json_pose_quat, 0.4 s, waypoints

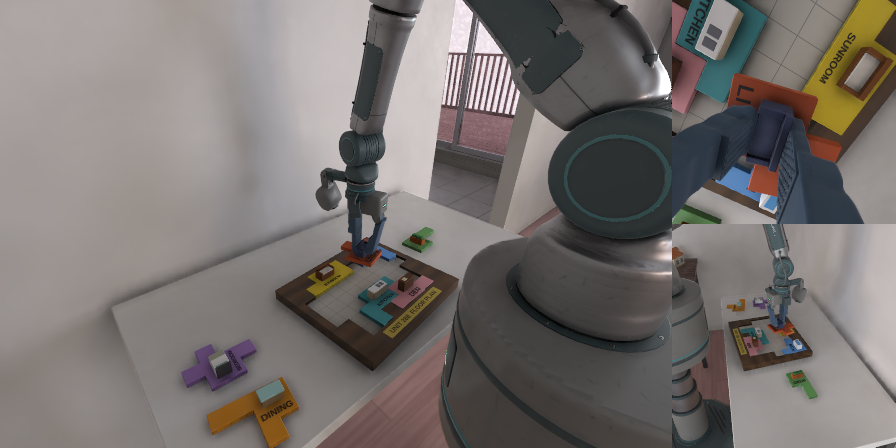R 438 -204 881, 0 0 -100, 100 -2 0, 22. Base. Camera 141 442 1331, 43 -77 -48, -87 -49 0
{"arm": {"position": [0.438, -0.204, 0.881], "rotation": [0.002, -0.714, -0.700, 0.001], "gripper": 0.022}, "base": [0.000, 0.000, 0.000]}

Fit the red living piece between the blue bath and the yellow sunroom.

{"arm": {"position": [0.426, -0.198, 0.873], "rotation": [0.002, -0.791, -0.612, -0.001], "gripper": 0.000}}
